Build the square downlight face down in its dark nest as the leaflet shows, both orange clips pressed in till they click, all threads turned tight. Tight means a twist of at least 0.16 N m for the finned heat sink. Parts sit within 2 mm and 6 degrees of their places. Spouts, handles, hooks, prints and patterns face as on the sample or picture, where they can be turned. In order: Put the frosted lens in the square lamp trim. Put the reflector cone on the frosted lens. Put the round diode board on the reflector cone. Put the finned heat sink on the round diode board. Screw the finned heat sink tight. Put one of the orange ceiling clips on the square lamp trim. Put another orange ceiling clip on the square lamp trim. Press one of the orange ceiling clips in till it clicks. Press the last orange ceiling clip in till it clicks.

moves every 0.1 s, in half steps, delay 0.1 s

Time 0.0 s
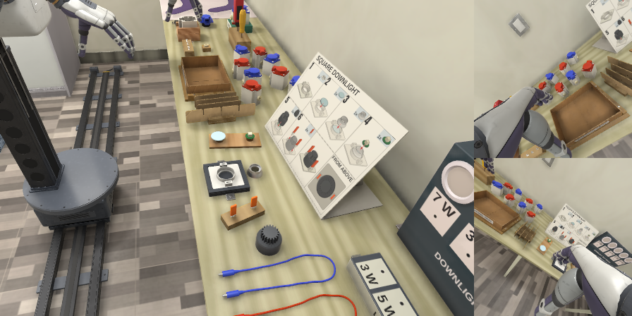C541 R419586445500600500598500521096t515488623i521606624m504606625r487607622l472604602e320545409 L452601559500600500402500479096t515512623i521394624m504394625r487393622l472396602e384585616

hold
B500497502
B500490508
B500481516
B500471525
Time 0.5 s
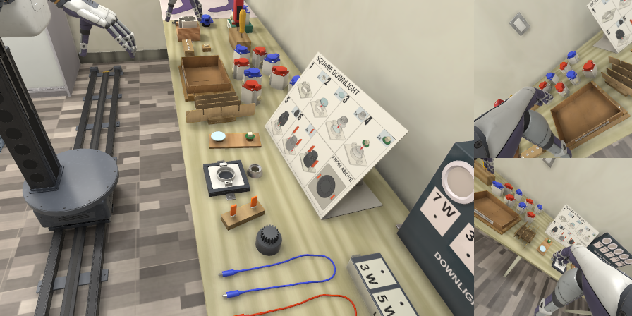C541 R421585445500600500597500522096t515488623i521606624m504606625r487607622l472604602e321545407 L452601559500600500403500477096t515512623i521394624m504394625r487393622l472396602e383585616

B500461533
B499452539
B497445545
B495440550
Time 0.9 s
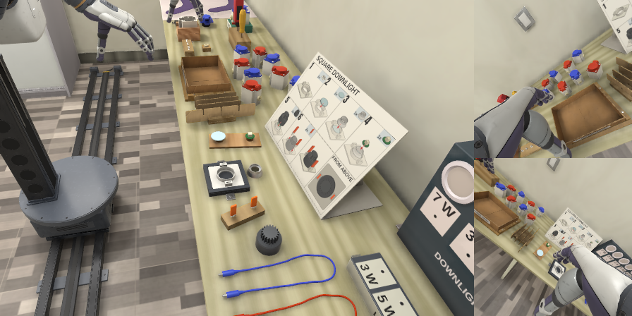C541 R434586441500600500595500532096t515488623i521606624m504606625r487607622l472604602e337545395 L454601557500600500405500468096t515512623i521394624m504394625r487393622l472396602e380585608

B493436555
B490435557
B487434559
B484434560
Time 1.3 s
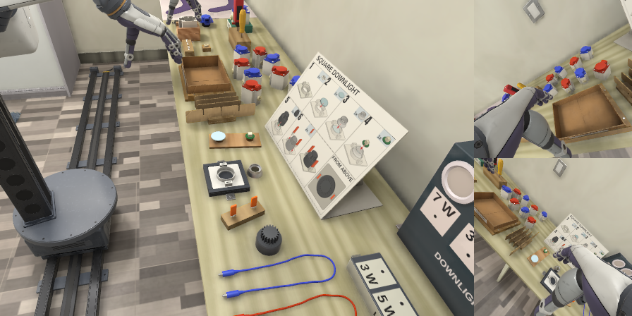C541 R452586437500600500588500547096t515488623i521606624m504606625r487607622l472604602e363545376 L453601555500600500412500453096t515512623i521394624m504394625r487393622l472396602e372585594

B482436560
B480441557
B479446553
B479452549
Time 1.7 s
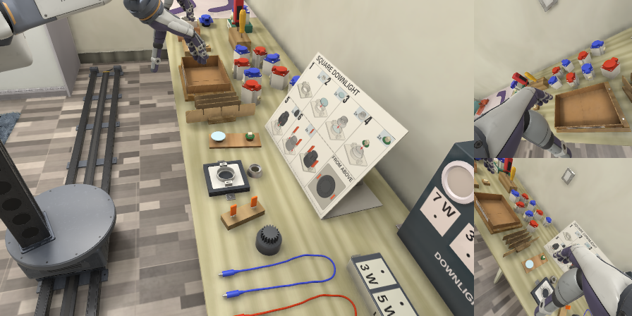C541 R467586435500600500579500561096t515488623i521606624m504606625r487607622l472604602e390545361 L447601551500600500421500438096t515512623i521394624m504394625r487393622l472396602e361585576

B480458544
B481465538
B484472531
B488480524
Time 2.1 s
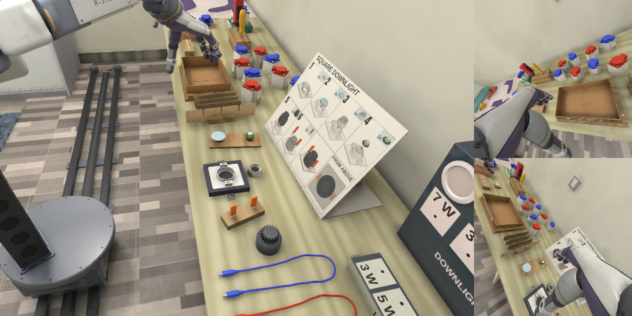C541 R474586436500600500571500571096t515488623i521606624m504606625r487607622l472604602e409545352 L440601549500600500429500429096t515512623i521394624m504394625r487393622l472396602e351585562

B492487516
hold
hold
hold
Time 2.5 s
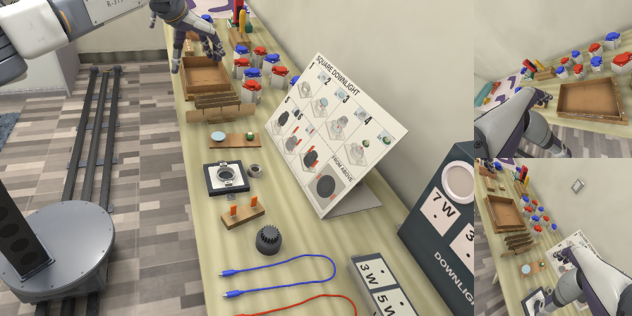C541 R476586437500600500568500573096t515488623i521606624m504606625r487607622l472604602e415545350 L437601548500600500432500426096t515512623i521394624m504394625r487393622l472396602e347585556

hold
hold
hold
hold
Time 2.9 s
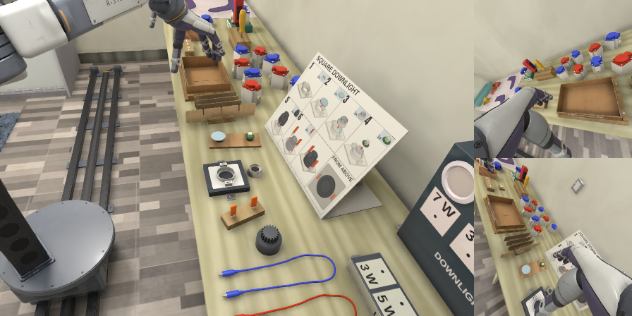C541 R475586437500600500568500573096t515488623i521606624m504606625r487607622l472604602e415545350 L437601549500600500432500427096t515512623i521394624m504394625r487393622l472396602e348585557

R504508502
R513526505501502501500e513514505
R524548508503504503500e521530505
R532568513504506502500e530542508
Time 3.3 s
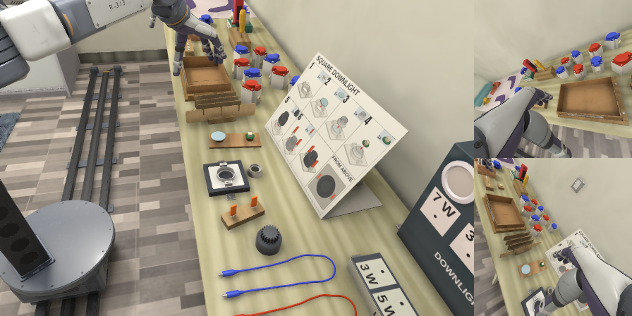C541 R477589438499600501569500573096t515488623i521606624m504606625r487607622l472604602e416545350 L437601549500600500432500427096t515512623i521394624m504394625r487393622l472396602e348585557

R534584521504506502500e535546513
R530596529501504501500e542546521
R526602536e546546528
R520600541499500499500e546544531
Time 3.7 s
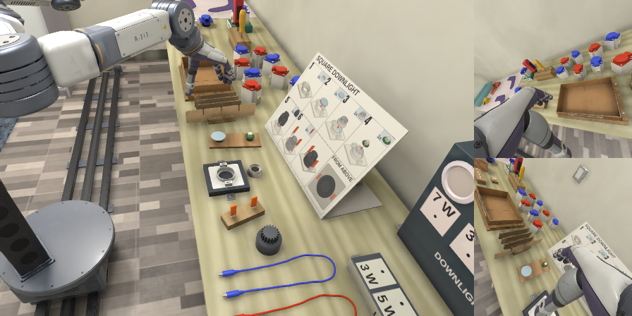C541 R483606442498600502571500571096t515488623i521606624m504606625r487607622l472604602e423554353 L437601548500600500432500427096t515512623i521394624m504394625r487393622l472396602e348585556

R513594543497496497500e542540529
R506580538497494497500e536534526
R502564531497494497500e529526525
R500542523
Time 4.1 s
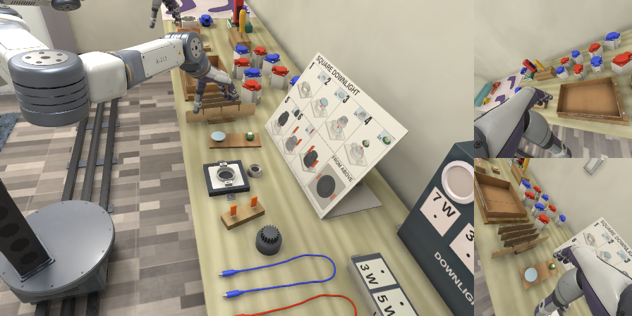C541 R486624450499600501569500572096t515488623i521606624m504606625r487607622l472604602e431562359 L437601549500600500432500426096t515512623i521394624m504394625r487393622l472396602e348585557

R500522511499498499500
hold
R500502500
hold
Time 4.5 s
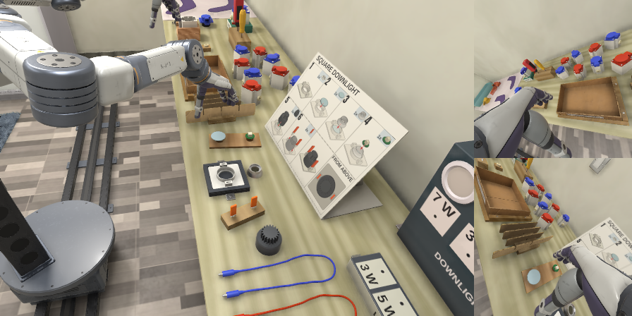C541 R486628452500600500568500573096t515488623i521606624m504606625r487607622l472604602e434564361 L437601549500600500432500426096t515512623i521394624m504394625r487393622l472396602e348585557

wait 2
Ri498500500m500487500r500495501
Ri496500500m500461491r500472499l501485506
Ri495500500m501444468r501440477l505454502
Rm502454454r502441452l507437478
Ri498500500m502477460r505466447l506453454
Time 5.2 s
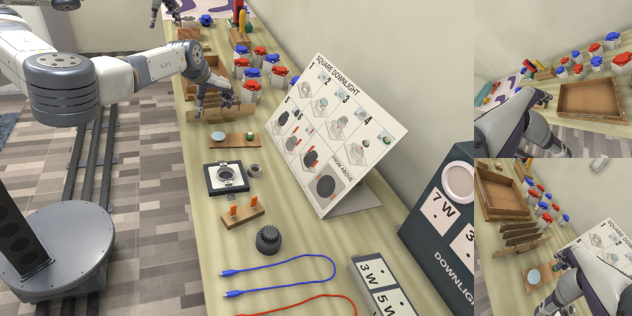C541 R486628452500600500568500573083t515488623i517606624m504567615r485574619l473585609e434564361 L437601549500600500432500427096t515512623i521394624m504394625r487393622l472396602e348585557

Rm501494479r503492468l504481457
Rr500500492l500500479
Rr500500498l500502495
R501506501t500509501i500491501m500500499r499500498l501500497
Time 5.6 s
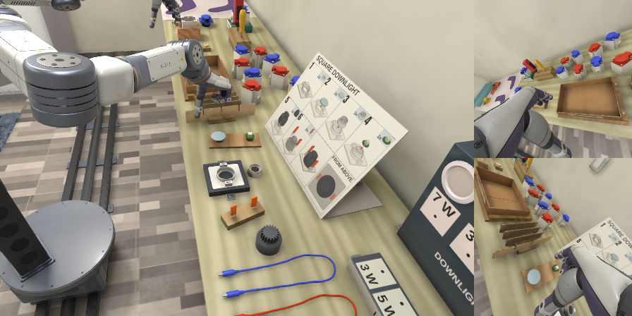C541 R486628452500600500568500573072t515488623i516605624m506544575r491540569l478539562e434564361 L437601549500600500432500426096t515512623i521394624m504394625r487393622l472396602e348585557

R504520507t500512501i500489501
R510542513t500514501i500486501
R514564520t500512500i500487500
R515578522t500503500i500496500
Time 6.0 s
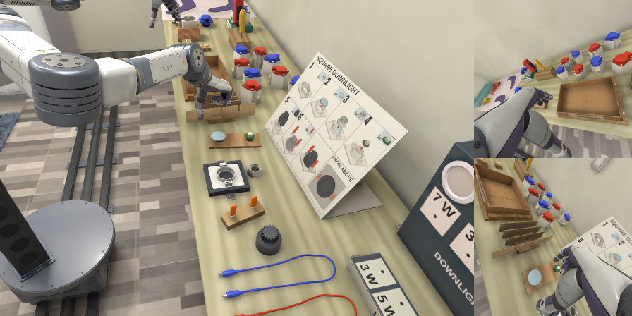C541 R487632453500600500568500573054t515499624i516594625m506544574r490540567l479539560e435565363 L437601549500600500432500426096t515512623i521394624m504394625r487393622l472396602e348585557

R512586519500500497500t500509500i500491500m500500499r500501498l500500499
R508580511t500502500i500499500m500499500r500501500l500501500
R504564507t500510500i500490500m500500499r500501499l500500499
R503542503t500501500i499500500m500500501r500500501l500500501
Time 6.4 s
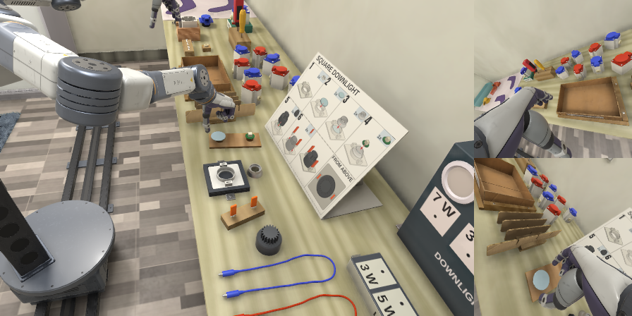C541 R489648457500600500568500573041t515508624i516584625m506544574r490540566l479539559e441570369 L437601549500600500432500426096t515512623i521394624m504394625r487393622l472396602e348585557

R501520501t500506500i500493500m500500499r500500499l501500500
Rt500499500i500503500m500500501r500500501l500500501
hold
hold
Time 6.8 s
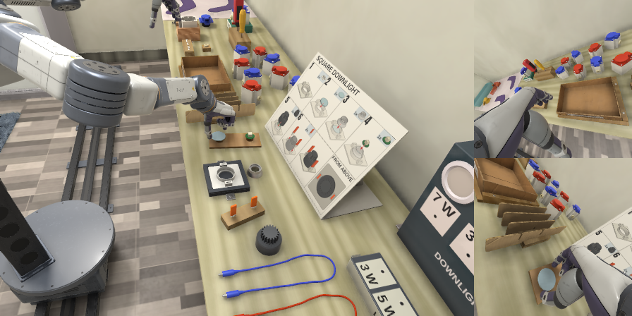C541 R490654458501600500568500573034t515513624i515579625m506544574r490540566l479539559e442571371 L437601549500600500432500427096t515512623i521394624m504394625r487393622l472396602e348585556

R501508501
R503516500
R503520500
R500518500
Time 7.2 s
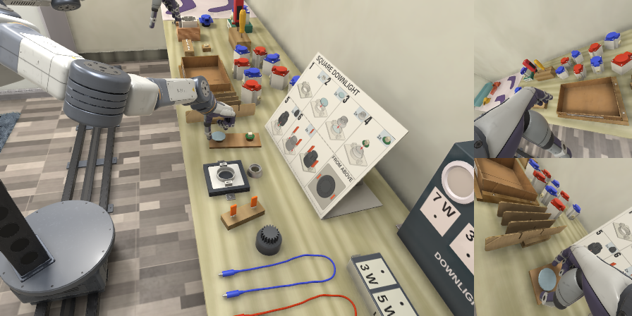C541 R490655458501600500568500573038t515511624i515583625m506544575r490540567l478539560e442572372 L437601549500600500432500426096t515512623i521394624m504394625r487393622l472396602e348585557

hold
hold
hold
Rt500505500i500495500
hold
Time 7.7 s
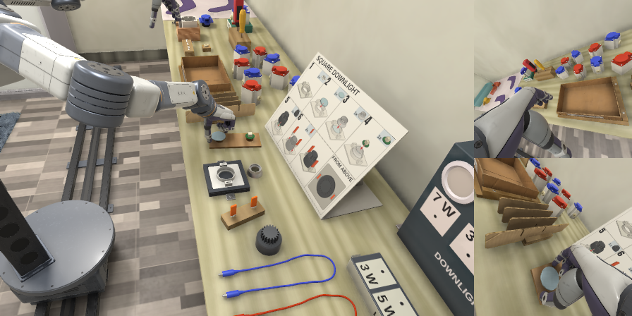C541 R490658458501600500568500573038t515511624i515583625m506544575r490540567l478539560e443573372 L437601549500600500432500426096t515512623i521394624m504394625r487393622l472396602e348585557

Ri500495500
Rt500504500i500495500
Rt500504500i500495500
Ri500495500
Rt500501500i500498500m500500499r500500499l501500499
Rm500500498r500500498
Rl501500498
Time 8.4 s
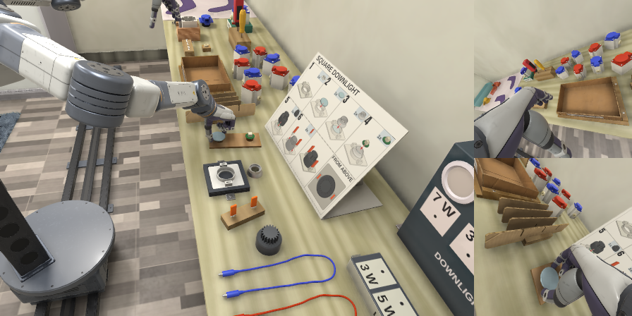C541 R490657458501600500568500573029t515516625i515576626m506544574r490540566l479539559e443573372 L437601549500600500432500426096t515512623i521394624m504394625r487393622l472396602e348585557

Rm500500498r500500498
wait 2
R503488492t500503500i500497500m500500499
R505476479
R508468453500498500500
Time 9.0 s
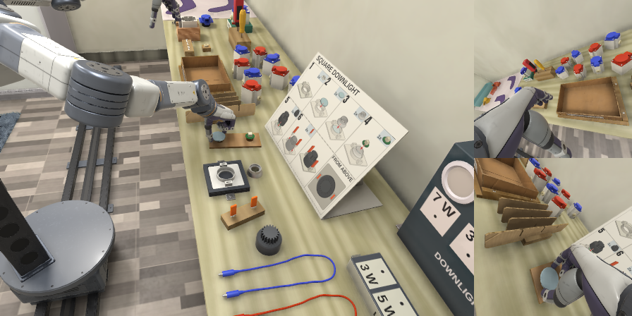C541 R490656457501600500568500573029t515516625i515576626m506544571r490540564l479539558e442572372 L437601549500600500432500426096t515512623i521394624m504394625r487393622l472396602e348585557

R510470432500496500500r500500499
R515474411500496500500
R518482400501496501500
R518490391501496501500e459472454
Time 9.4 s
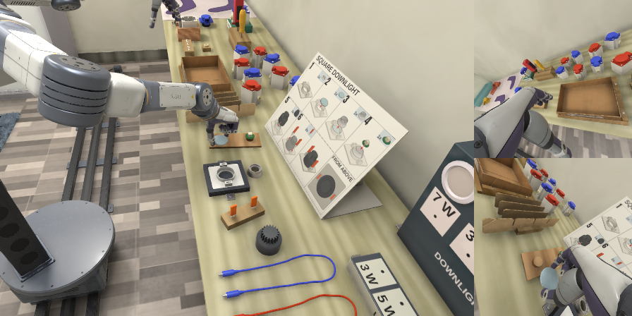C541 R493650442501600500566500575029t515516625i515576626m506544571r490540564l479539558e437567364 L437601549500600500432500427096t515512623i521394624m504394625r487393622l472396602e348585557

R519496393500494500500
R516502404500494500500
R516508413500494500500
R511514434500494500500
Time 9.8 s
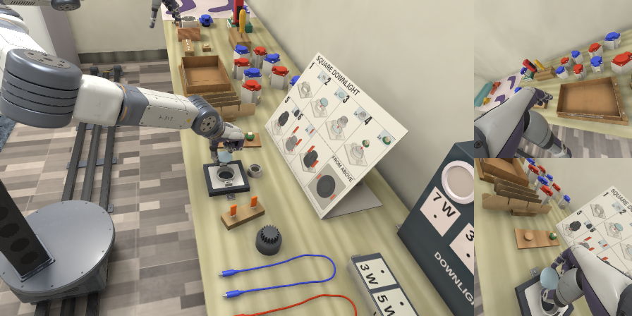C541 R496650420500600501563499577029t515516625i515575626m506544571r490540563l479539558e428561356 L437601549500600500432500427096t515512623i521394624m504394625r487393622l472396602e348585557

R509514455
R503510477
hold
R499502499
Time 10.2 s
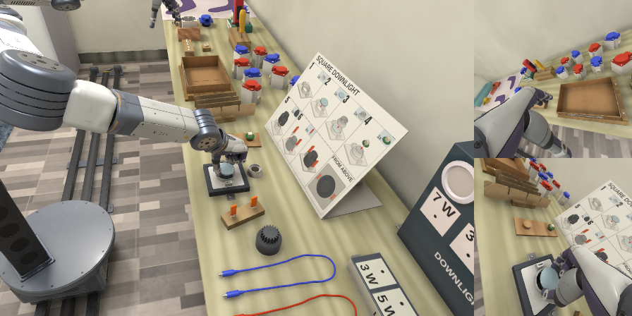C541 R498652414500600501562499578029t515516625i515575626m506544571r490540563l479539558e427562355 L437601549500600500432500426096t515512623i521394624m504394625r487393622l472396602e348585557

hold
R500502500500498500500
hold
hold
hold
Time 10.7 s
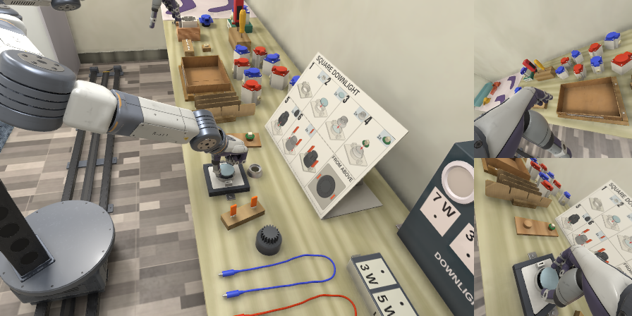C541 R498653414500600500561499579029t515516625i515575626m506544571r490540563l479539558e427562355 L437601549500600500432500426096t515512623i521394624m504394625r487393622l472396602e348585557

R500502503
R500508503
R500510500
R500510500i500498500
R500506500t500501500i500499500
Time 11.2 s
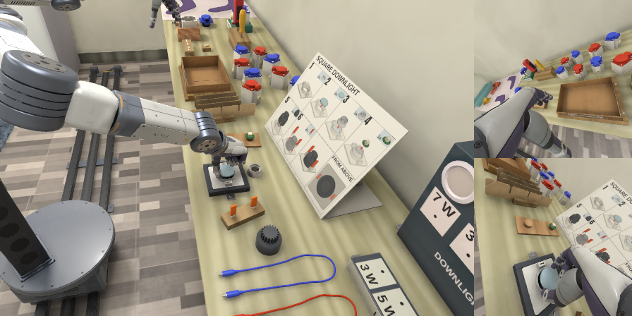C541 R498654414500600500561499579029t515516625i515576626m506544571r490540563l479539558e427562355 L437601549500600500432500427096t515512623i521394624m504394625r487393622l472396602e348585557

Rt500499500i500501500
Rt500496500i500503500
Rt500494500i500505500
Rt500496500i500506500m500500501r500500501l500500501
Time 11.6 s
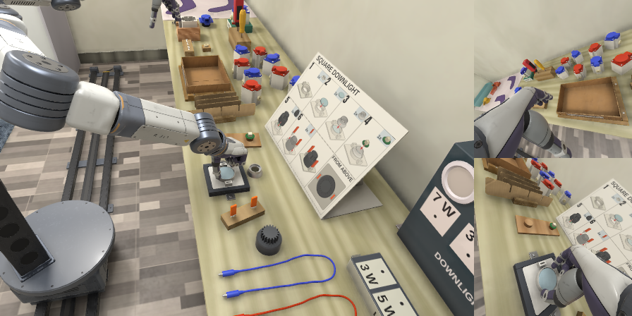C541 R497654414500600501561499579032t515514625i515578626m506544571r490540563l479539558e427562355 L437601549500600500432500427096t515512623i521394624m504394625r487393622l472396602e348585557

Rm500500502r500500502
Ri500501500m500500503l500500502
Rt500501499l500500501
Rr500500501
hold
Ri500500499
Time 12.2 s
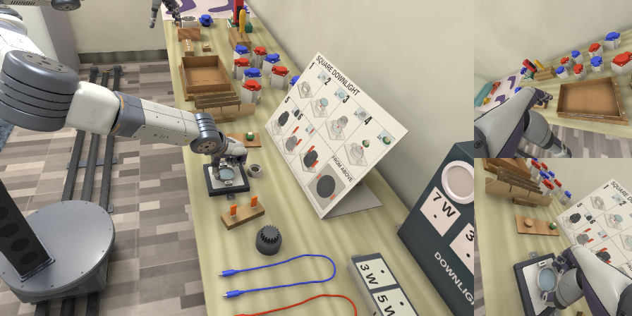C541 R498654414500600501561499579035t515512624i515581625m506544574r490540566l479539559e427562355 L437601549500600500432500426096t515512623i521394624m504394625r487393622l472396602e348585557

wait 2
R508486503
R521474508500498500500
R546474517499488501500
R570484524499476501500t500504500i500496500
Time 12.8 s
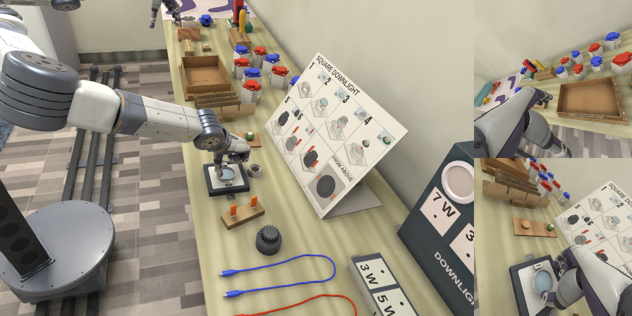C541 R500651415500600500561499580036t515512624i515582625m506544574r490540566l479539559e428562356 L437601549500600500432500426096t515512623i521394624m504394625r487393622l472396602e348585557

R584498530500468500500t500506500i500494500
R584508530500466500500t500503500i500497500
R562520524500466500500t501507500i501493500m500500499r500500499
R536524515499468499500t500499500i500501500m500500501r499500500
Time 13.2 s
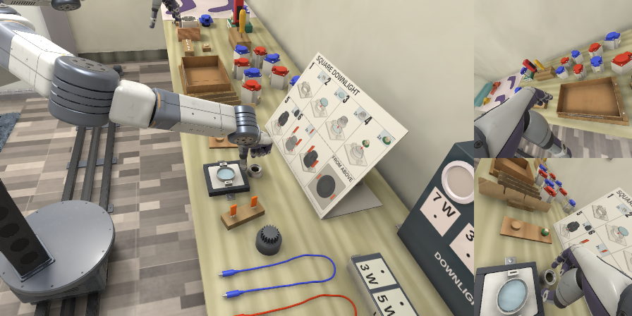C541 R516651421499600500542500591029t515516624i515577625m506544574r490540566l479539559e439568367 L437601549500600500432500426096t515512623i521394624m504394625r487393622l472396602e348585557

R515518505500478497500i500501500m500500501r500500501
Rm500500501r500500501
hold
hold
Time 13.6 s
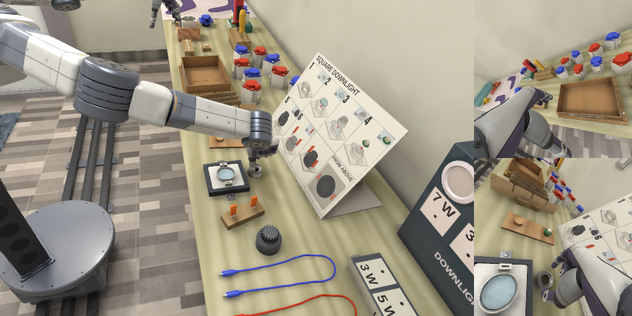C541 R519654422500600500530499595030t515516624i515577625m506544575r490540566l479539559e445572375 L437601549500600500432500427096t515512623i521394624m504394625r487393622l472396602e348585557

hold
R500510500
R501520499
R501526499
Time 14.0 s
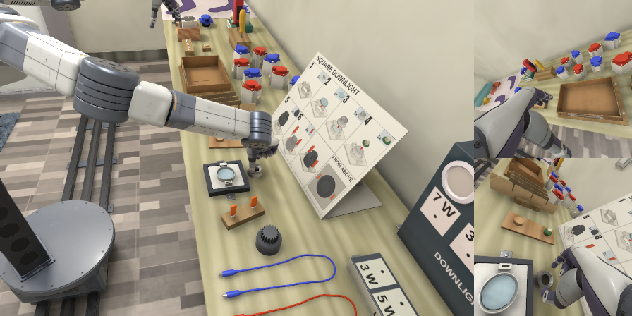C541 R519655422500600500531499595030t515516624i515577625m506544575r490540566l479539559e445572375 L437601549500600500432500427096t515512623i521394624m504394625r487393622l472396602e348585557

R501522499
R500514500
hold
hold
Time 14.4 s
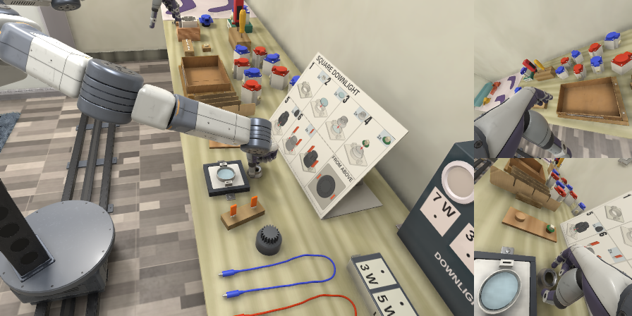C541 R519659422500600500530499595030t515516624i515577625m506544575r490540566l479539559e445574377 L437601549500600500432500426096t515512623i521394624m504394625r487393622l472396602e348585557

Rt500505500i500496500
hold
Rt500505500i500496500
Rt500504500i500496500
Ri500496500
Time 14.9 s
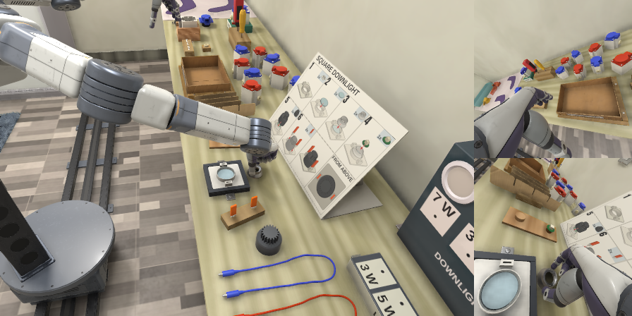C541 R519659422500600500531499595023t515520624i515573625m506544575r490540566l479539559e445574377 L437601549500600500432500426096t515512623i521394624m504394625r487393622l472396602e348585557

Rt500503500i500496500
Rt500499500i499500500
Rt500502500i500498500m500500498r500500498l500500499
Rm500500497r500500497l500500498
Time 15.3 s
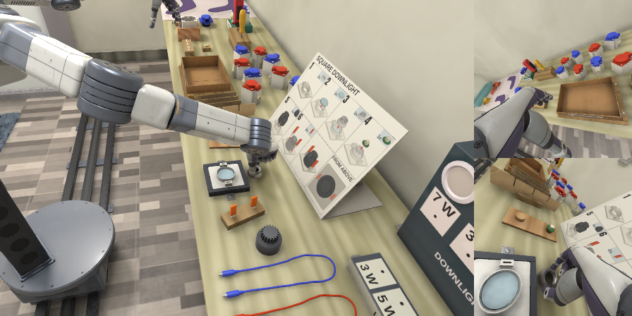C541 R519659422500600500531499595022t515521624i515572625m506544575r490540566l479539559e445574377 L437601549500600500432500426096t515512623i521394624m504394625r487393622l472396602e348585557

Rt500504500i500496500m500500497
Rm500500497r500501498l501501498
Rt500504499i500496499r500501498
Rt500505499i500495499m500500498
